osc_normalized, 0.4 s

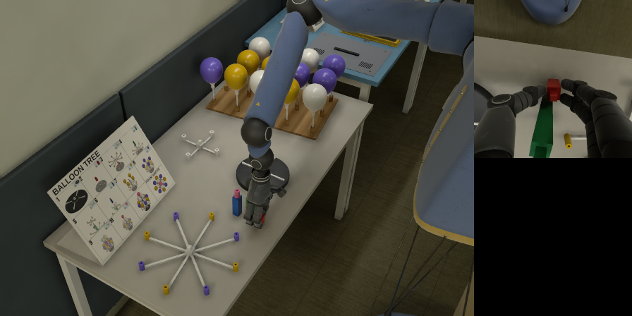R 623 -4 785, -1 1 -100, 8 100 1, 26, tips 0 -25 177, 15 23 178, -15 23 178. Base. Camera 217 1142 2138, 29 -69 -67, -92 -39 -1

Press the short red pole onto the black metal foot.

[0.000, 0.000, 0.000, 0.000, 0.000, 0.000, 0.93, 0.000, 0.064, -0.020, 0.000, -0.050, -0.013, 0.000, -0.048, -0.014, 0.000, 0.000, 0.000]
